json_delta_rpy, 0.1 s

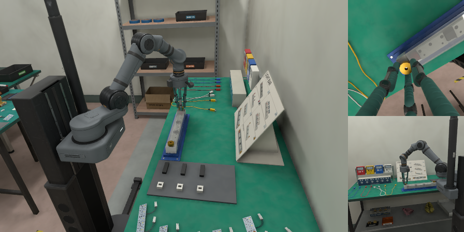R 396 450 84, 1 0 -100, 13 -99 0, 29. Base. Camera 599 -778 734, -17 85 -50, 98 16 -7

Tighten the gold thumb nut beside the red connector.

{"arm": {"grip": 0.21}}
